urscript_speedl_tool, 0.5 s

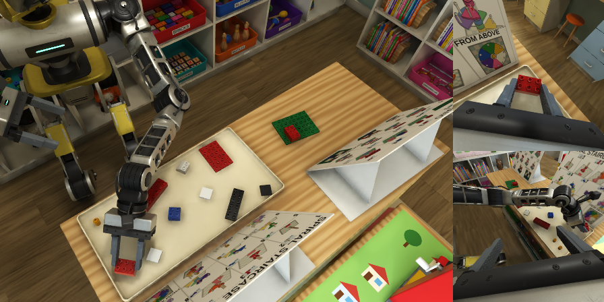R -376 663 496, 82 57 5, 19 -19 -96, 110. L -205 843 234, -11 67 -74, -99 1 15, 46. Camera 902, 3 83 55, 100 -4 0

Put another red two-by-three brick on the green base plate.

speedl(in_tool([0.000, 0.000, 0.000, 0.00, 0.00, 0.00]), a=5) # right
rq_move(0) # right
speedl(in_tool([-0.070, -0.130, -0.130, 0.50, 0.00, -0.44]), a=5) # left
rq_move(171) # left
